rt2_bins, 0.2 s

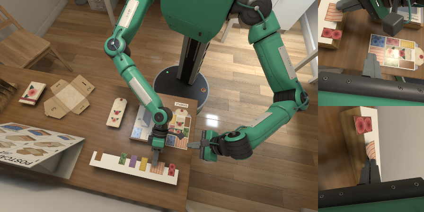R 771 196 73, 79 30 -53, 47 25 85, 1. L 633 293 101, 21 -59 -78, -94 -33 0, 0. Base. Camera 803 240 781, -35 -22 -91, -52 85 0

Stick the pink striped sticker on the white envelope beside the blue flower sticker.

0 128 128 128 128 128 128 255 128 128 128 128 128 128 255 128 128 128
